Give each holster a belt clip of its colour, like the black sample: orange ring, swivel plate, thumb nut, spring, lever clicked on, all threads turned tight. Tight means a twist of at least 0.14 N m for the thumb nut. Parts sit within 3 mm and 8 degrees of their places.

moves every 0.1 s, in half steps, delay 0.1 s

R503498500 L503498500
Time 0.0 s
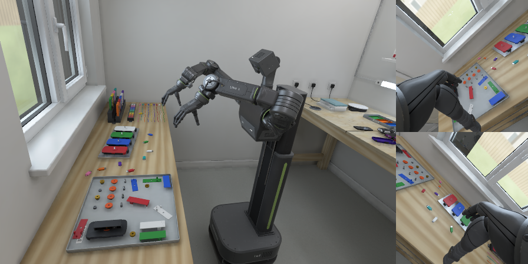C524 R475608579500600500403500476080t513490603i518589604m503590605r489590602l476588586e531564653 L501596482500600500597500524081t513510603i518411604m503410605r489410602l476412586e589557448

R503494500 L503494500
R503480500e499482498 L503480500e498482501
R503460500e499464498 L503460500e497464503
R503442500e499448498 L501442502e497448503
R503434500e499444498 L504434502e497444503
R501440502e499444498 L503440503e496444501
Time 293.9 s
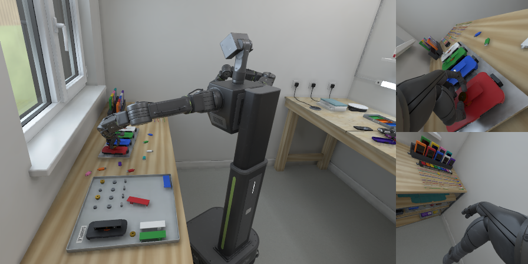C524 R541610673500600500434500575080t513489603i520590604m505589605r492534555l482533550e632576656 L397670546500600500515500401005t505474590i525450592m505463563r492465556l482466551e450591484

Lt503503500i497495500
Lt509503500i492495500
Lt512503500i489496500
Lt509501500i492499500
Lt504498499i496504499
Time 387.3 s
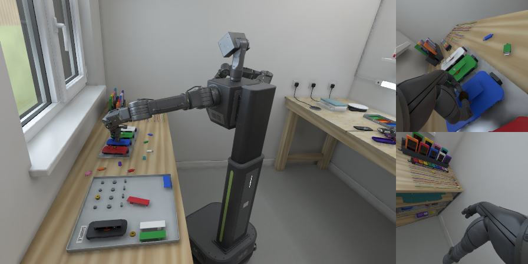C524 R540610687500600500434500576080t513489603i520590604m505589605r492534555l482533550e632575669 L395670571500600500513500401008t516475590i515446592m506463560r492465554l482467549e446594505

hold
Lt498495498
Lt497494498i502506497
Lt496494498i503507497
Lt496493498i504507497
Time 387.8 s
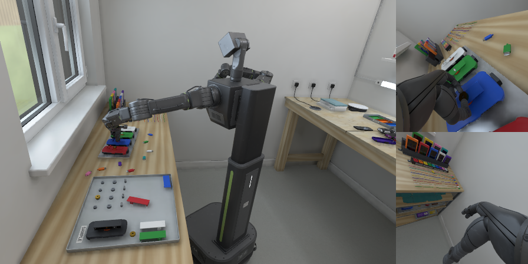C524 R541610687500600500434500576080t513489603i520590604m505589605r492534555l482533550e632575669 L395670571500600500513500401007t514475590i516447592m506463560r492465554l482467549e446594505

Lt496493498i503508497
Lt497492498i502508497
Lt498492498i501508497
Lt497498500i502503500
Lt496500500i502500500
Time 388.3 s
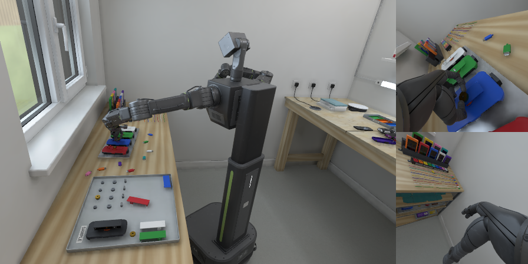C524 R541610687500600500434500576080t513489603i520590604m505589605r492534555l482533550e631575669 L395670571500600500513500401004t507473590i524450592m506463560r492465554l482467549e446594504

Lt495502500i502497500
Lt498503499i501496499
Lt504504500i497495500
Lt510504500i492496500
Lt512503500i490497500
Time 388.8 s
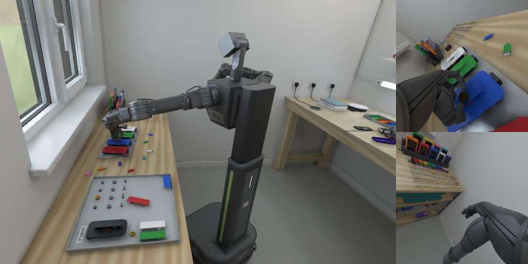C524 R540610687500600500434500576080t513489603i520590604m505589605r492534555l482533550e632575669 L395670571500600500513500401010t506476590i523445592m506463560r492465554l482467549e446594505

Lt509500500i493500500
Lt504497499i497504499
Lt501494499i500507498
Lt500493499i501508498
Lt498495499
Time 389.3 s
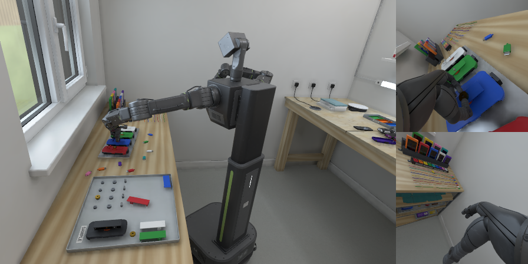C524 R540610687500600500434500576080t513489603i520590604m505589605r492534555l482533550e632575669 L395670571500600500513500401008t516475590i515447592m506463560r492465554l482467549e446594505

Li501506498
Lt497495498i502507497
Lt496494498
Lt496494498i503507497
Lt496493498i503508497
Lt496492498i503508497
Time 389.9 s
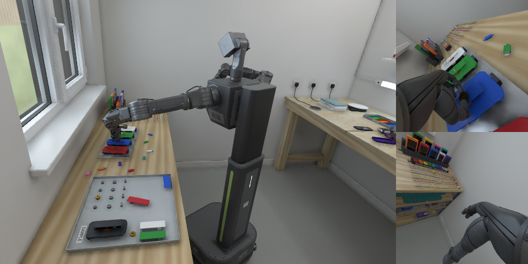C524 R541610687500600500434500576080t513489603i520590604m505589605r492534555l482533550e632575669 L395670571500600500513500401007t512475590i517447592m506463560r492465554l482467549e446594504

Li502509497
Lt499492498
Lt497499500i502501500
Lt495502500i502498500
Lt497503500i502497500
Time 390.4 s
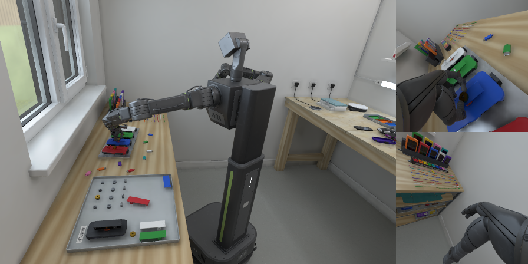C524 R541610687500600500434500576080t513489603i520590604m505589605r492534555l482533550e631575669 L395670571500600500513500401004t506473590i524450592m506463560r492465554l482467549e446594504

Lt502503500i499496500
Lt508503500i494495500
Lt511503500i489496500
Lt510502500
Lt505499499i495502499
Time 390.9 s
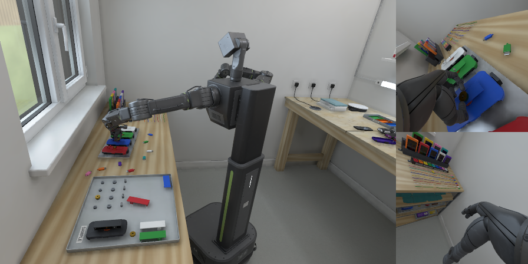C524 R540610687500600500434500576080t513489603i520590604m505589605r492534555l482533550e632575669 L395670571500600500513500401011t511477590i519444592m506463560r492465554l482467549e446594505

Lt502496499i499506498
Lt500493499i501509498
Lt499494499
hold
Lt498494498i502506497
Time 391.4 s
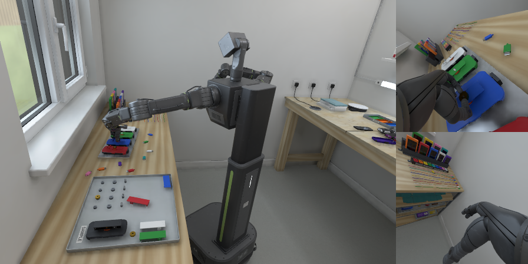C524 R540610687500600500434500576080t513489603i520590604m505589605r492534555l482533550e632575669 L395670571500600500513500401008t515475590i515447592m506463560r492465554l482467549e446594505

Lt497494498i503507497
Lt496494498i503507497
Lt496493498i503508497
Lt496492498i502508497
Lt497492498i502509497
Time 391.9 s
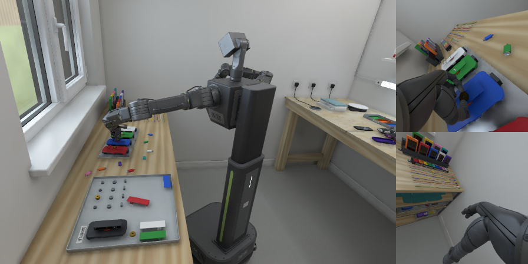C524 R541610687500600500434500576080t513489603i520590604m505589605r492534555l482533550e631575669 L395670571500600500513500401007t511474590i519447593m506463560r492465554l482467549e446594504

hold
Lt497498500i502503499
Lt497501500i503499499
Lt496503500i503497499
Lt499503500i500496500
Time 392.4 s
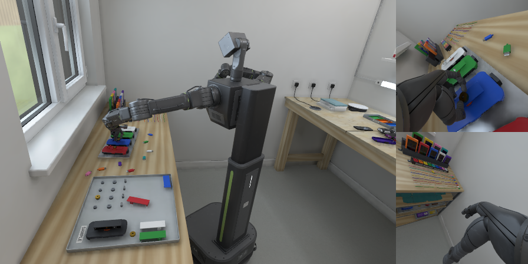C524 R541610687500600500434500576080t513489603i520590604m505589605r492534555l482533550e631575669 L395670571500600500513500401004t505472590i524450592m506463560r492465554l482467549e446594504

Lt505504500i495495500
Lt510503500i490496500
Lt511503500i490497500
Lt508500500i494501500
Lt503497499i498505499
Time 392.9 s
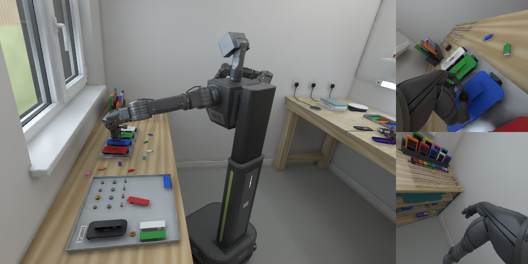C524 R540610687500600500434500576080t513489603i520590604m505589605r492534555l482533550e632575669 L395670571500600500513500401012t512477590i517443592m506463560r492465554l482467549e446594505

Lt501493499i501508499
Lt500493498i501508498
Lt499494498
Lt498494498
Lt497494498i502507497
Li503507497
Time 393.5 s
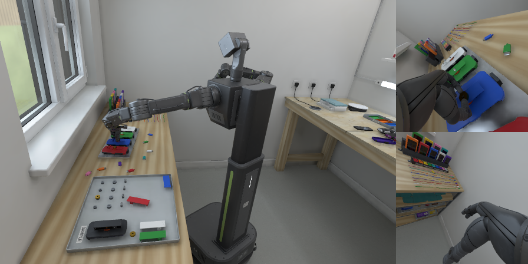C524 R541610687500600500434500576080t513489603i520590604m505589605r492534555l482533550e632575669 L395670571500600500513500401008t515475590i515447592m506463560r492465554l482467549e446594505

Lt496493498i504508497
Lt496492498i504508497
Lt497492498i503509497
Lt498492498
hold
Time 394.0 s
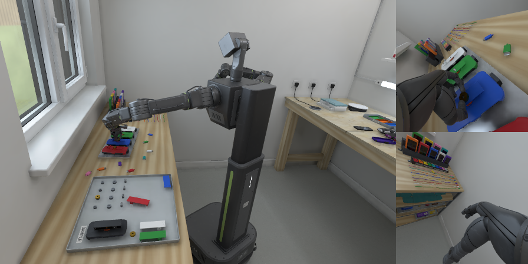C524 R541610687500600500434500576080t513489603i520590604m505589605r492534555l482533550e631575669 L395670571500600500513500401005t508473590i522448592m506463560r492465554l482467549e446594505

Lt497500500i502500499
Lt496503500i503497500
Lt498503500
Lt503504500i498496500
Lt508504500i492495500
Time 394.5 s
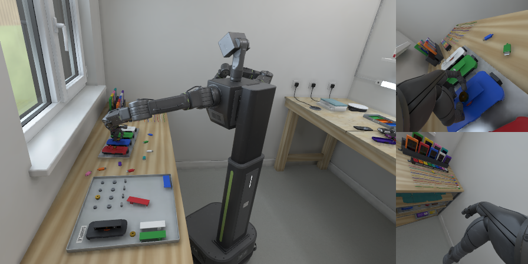C524 R540610687500600500434500576080t513489603i520590604m505589605r492534555l482533550e631575669 L395670571500600500513500401006t503474590i526448592m506463560r492465554l482467549e446594505

Lt511503500i489496500
Lt509501500i492499500
Lt505498499i496503499
Lt502495499i500507498
Lt500493499i501509498
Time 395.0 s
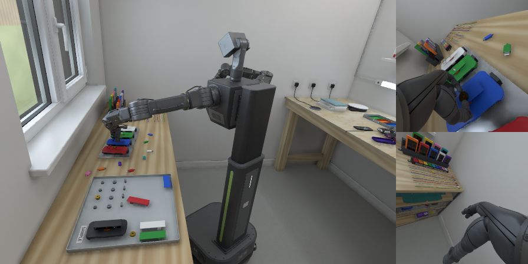C524 R540610687500600500434500576080t513489603i520590604m505589605r492534555l482533550e632575669 L395670571500600500513500401011t515477590i515444592m506463560r492465554l482467549e446594505

Lt499494499
Lt498494499
Lt498494498i502507497
Lt497494498i503507497
Lt497493498i504507497
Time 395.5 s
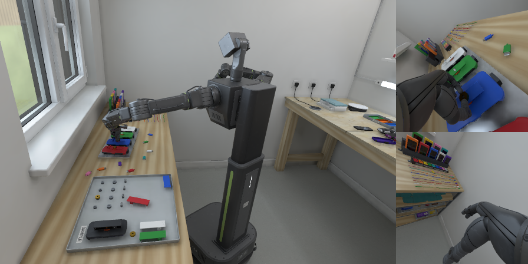C524 R541610687500600500434500576080t513489603i520590604m505589605r492534555l482533550e632575669 L395670571500600500513500401008t514475590i515447592m506463560r492465554l482467549e446594504

Lt496493498i503508497
Lt497492498i502508497
Lt498492498i501508497
hold
Lt497499500i502501500
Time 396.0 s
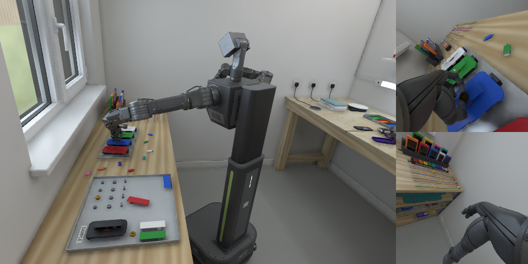C524 R541610687500600500434500576080t513489603i520590604m505589605r492534555l482533550e631575669 L395670571500600500513500401005t507473590i522449592m506463560r492465554l482467549e446594505

Lt496502500i503498500
Lt496503500i503497500
L502500499t500504500i500496500
Lt506503500i494495500
Lt511503500i490496500
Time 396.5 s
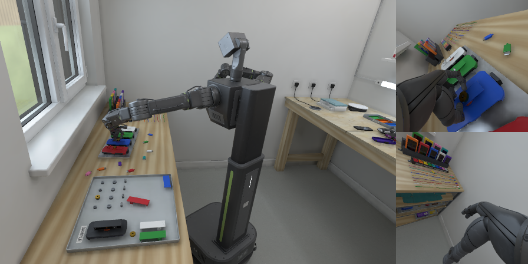C524 R540610687500600500434500576080t513489603i520590604m505589605r492534555l482533550e631575669 L395670571500600500513500401007t503475590i525447592m506463560r492465554l482467549e446594505

Lt511502500i491497500
Lt507500499i495501499
Lt503496499i499506499
Lt501493498i501509498
Lt499494499i501508498
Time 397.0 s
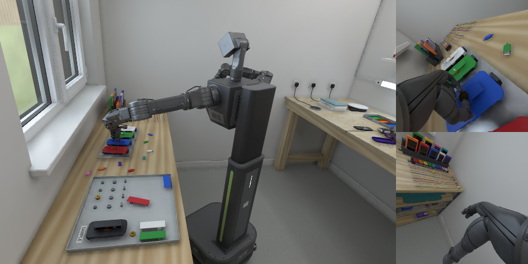C524 R540610687500600500434500576080t513489603i520590604m505589605r492534555l482533550e632575669 L395670571500600500513500401010t516476589i515445591m506463560r492465554l482467549e446594505

Lt498494499
hold
Lt497494498i502506498
Lt497494498i503507498
Lt496493498i504507498
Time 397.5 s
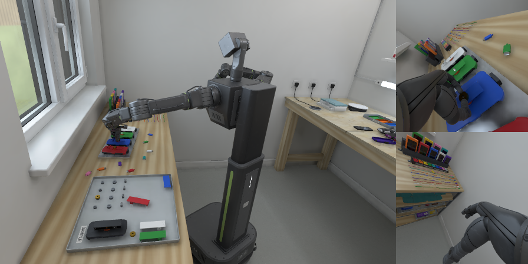C524 R541610687500600500434500576080t513489603i520590604m505589605r492534555l482533550e632575669 L395670571500600500513500401007t514475590i515447592m506463560r492465554l482467549e446594505

Lt496493498i503508498
Lt497492498i502508497
hold
Lt497498499i502502499
Lt496501499i503500499
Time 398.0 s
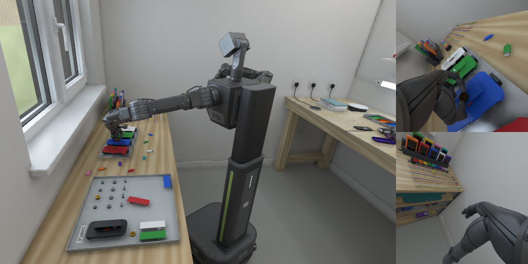C524 R541610687500600500434500576080t513489603i520590604m505589605r492534555l482533550e631575669 L395670571500600500513500401004t507473590i522449592m506463560r492465554l482467549e446594505

Lt496502500i504497500
Lt498503500i501496500
Lt504503500i496495500
Lt509504500i491496500
Lt512503500i490497500
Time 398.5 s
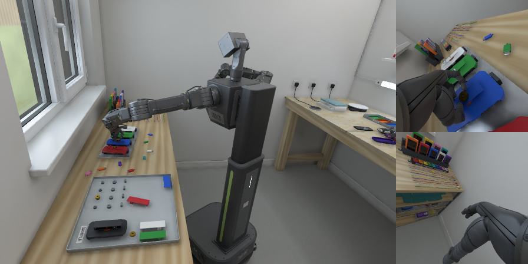C524 R540610687500600500434500576080t513489603i520590604m505589605r492534555l482533550e632575669 L395670571500600500513500401008t504475590i524446592m506463560r492465554l482467549e446594505

Lt508501500i493500500
Lt504498499i497504499
Lt501494499i500507499
Lt500493499i501508498
Lt499494499
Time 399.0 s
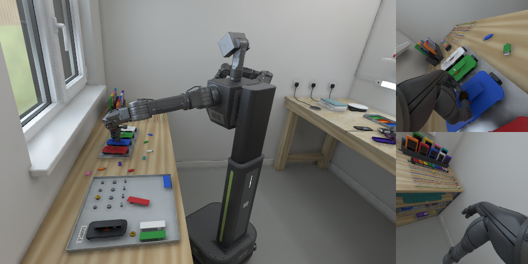C524 R540610687500600500434500576080t513489603i520590604m505589605r492534555l482533550e632575669 L395670571500600500513500401009t515476589i515446592m506463560r492465554l482467549e446594505

Lt498494499i501506498
Lt498494498i502506497
Lt497494498i503507498
Lt497494498i504507498
Lt496493498
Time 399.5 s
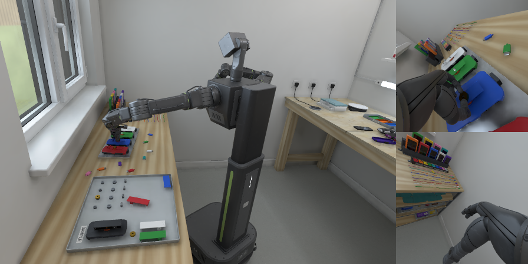C524 R541610687500600500434500576080t513489603i520590604m505589605r492534555l482533550e631575669 L395670571500600500513500401007t513474590i516447592m506463560r492465554l482467549e446594505

Lt497493498i502508497
Lt497492498i501508497
hold
Lt497499499i503501499
Lt496502500i503498500
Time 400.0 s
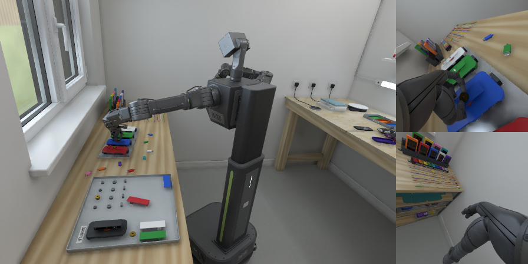C524 R541610687500600500434500576080t513489603i520590604m505589605r492534555l482533550e631575669 L395670571500600500513500401004t506473590i523450592m506463560r492465554l482467549e446594505

Lt497503500i503497500
Lt502504500i499495500
Lt507504500i493495500
Lt511503500i489496500
Lt510502500
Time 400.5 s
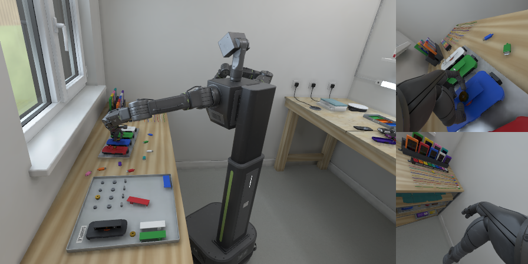C524 R540610687500600500434500576080t513489603i520590604m505589605r492534555l482533550e632575669 L395670571500600500513500401010t506476590i523445592m506463560r492465554l482467549e446594505

Lt506499499i496502499
Lt502496499i499506499
Lt500493498i501509498
Lt499494499
Lt498494499i501506498
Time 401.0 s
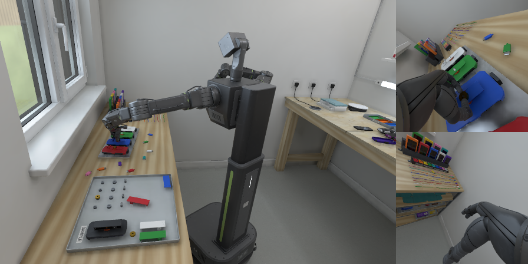C524 R540610687500600500434500576080t513489603i520590604m505589605r492534555l482533550e632575669 L395670571500600500513500401008t516475589i515447591m506463560r492465554l482467549e446594505

hold
Lt497494498i502506497
Lt496494498i503507497
Lt496493498i504507497
Lt496493498i504508497
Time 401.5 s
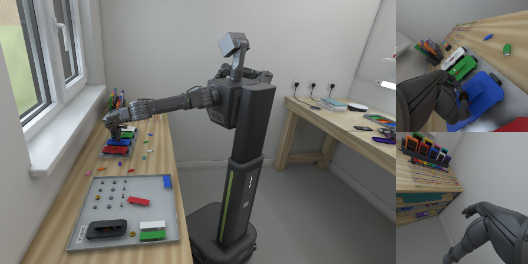C524 R541610687500600500434500576080t513489603i520590604m505589605r492534555l482533550e631575669 L395670571500600500513500401007t513474590i516447592m506463560r492465554l482467549e446594505

Lt497492498
Lt498492498i500508497
Lt497498500i502502500
Lt496501500i503499500
Lt496503500i503497500
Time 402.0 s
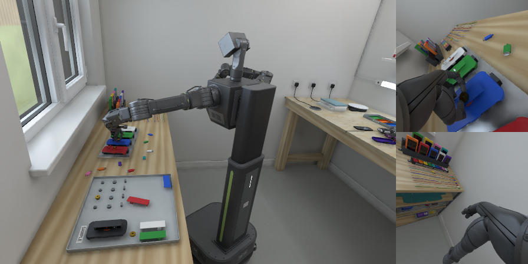C524 R541610687500600500434500576080t513489603i520590604m505589605r492534555l482533550e631575669 L395670571500600500513500401003t506472590i523450592m506463560r492465554l482467549e446594505

Lt499504500i500496500
Lt505504500i495495500
Lt511503500i491496500
Lt511502500i490497500
Lt508500499i494500499
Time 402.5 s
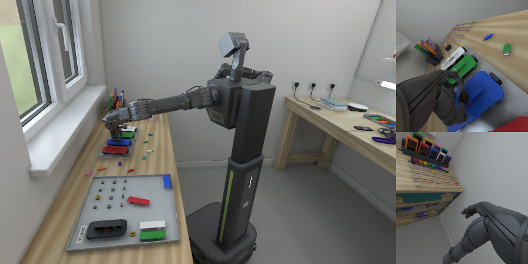C524 R540610687500600500434500576080t513489603i520590604m505589605r492534555l482533550e632575669 L395670571500600500513500401011t508477590i520444592m506463560r492465554l482467549e446594505

Lt503497499i498505499
Lt501494498i501508498
Lt500493499i501508499
Lt499495499
Lt498494498i501506498
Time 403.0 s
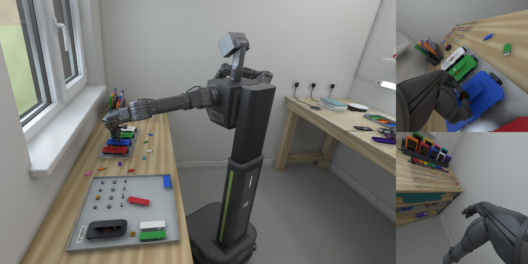C524 R540610687500600500434500576080t513489603i520590604m505589605r492534555l482533550e632575669 L395670571500600500513500401008t516475590i515447591m506463560r492465554l482467549e446594505

Lt497494498i502506498
Lt496494498i503506498
Lt496493498i504507498
Lt496493498
Lt497492498i502508497
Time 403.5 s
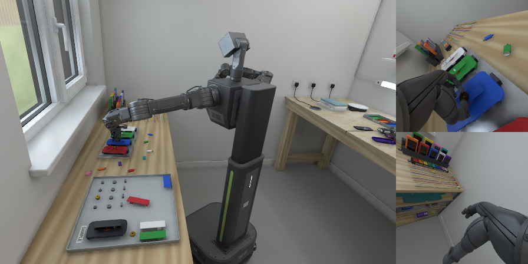C524 R541610687500600500434500576080t513489603i520590604m505589605r492534555l482533550e632575669 L395670571500600500513500401007t512474590i518447592m506463560r492465554l482467549e446594505

Lt498492498i501508497
hold
Lt496500499i502500499
Lt496502500i503497500
Lt497503500i502496500
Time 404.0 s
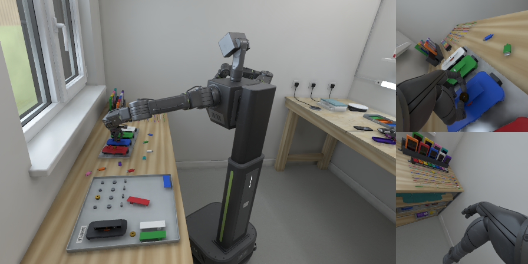C524 R541610687500600500434500576080t513489603i520590604m505589605r492534555l482533550e631575669 L395670571500600500513500401003t506472590i524450592m506463560r492465554l482467549e446594505

Lt503504500i498495500
Lt508504500i492495500
Lt511503500i489497500
Lt509501500
Lt505498499i496503499
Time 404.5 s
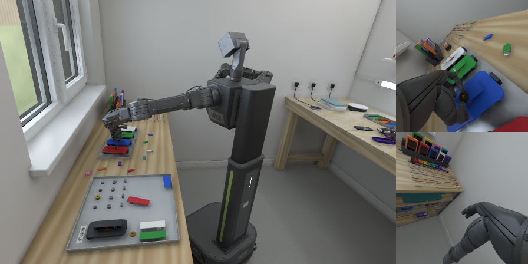C524 R540610687500600500434500576080t513489603i520590604m505589605r492534555l482533550e632575669 L395670571500600500513500401012t511477590i518443592m506463560r492465554l482467549e446594505

Lt502495499i500507499
Lt500493498i501509498
Lt499494499
Lt498495499i501506498
Li502506497
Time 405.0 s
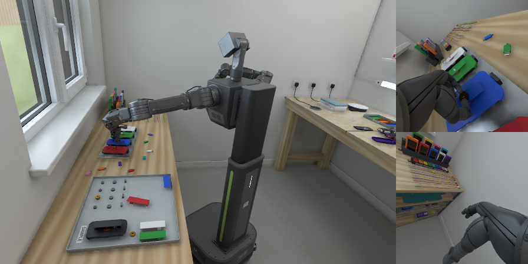C524 R540610687500600500434500576080t513489603i520590604m505589605r492534555l482533550e632575669 L395670571500600500513500401008t515475590i515447592m506463560r492465554l482467549e446594505

Lt497494498i503507497
Lt496494498i503507497
Lt496493498i503508497
Lt496493498i503508497
Lt497492498
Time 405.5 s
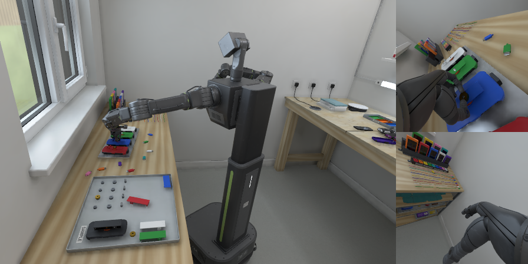C524 R541610687500600500434500576080t513489603i520590604m505589605r492534555l482533550e631575669 L395670571500600500513500401007t511474590i519447592m506463560r492465554l482467549e446594505

Lt498492498i500508497
Lt497499500i502502500
Lt496501500i503499500
Lt497503500i503497500
L502500499t500503500i499496500
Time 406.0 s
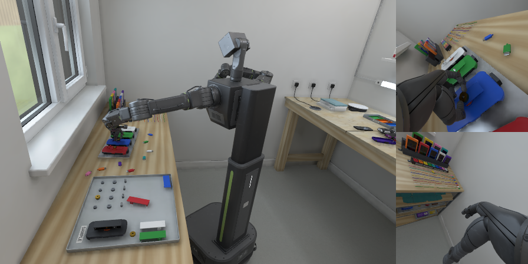C524 R541610687500600500434500576080t513489603i520590604m505589605r492534555l482533550e631575669 L395670571500600500513500401004t505473590i524450592m506463560r492465554l482467549e446594505

Lt506504500i494495500
Lt510503500i490496500
Lt511502500i491497500
Lt507499499i495501499
Lt503496499i499505499
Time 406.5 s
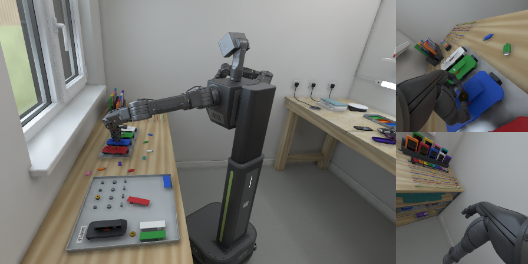C524 R540610687500600500434500576080t513489603i520590604m505589605r492534555l482533550e632575669 L395670571500600500513500401012t513477590i516443592m506463560r492465554l482467549e446594505

Lt501493498i501509498
Lt499494498i501508498
Lt498495499
hold
Lt497494498i502507497
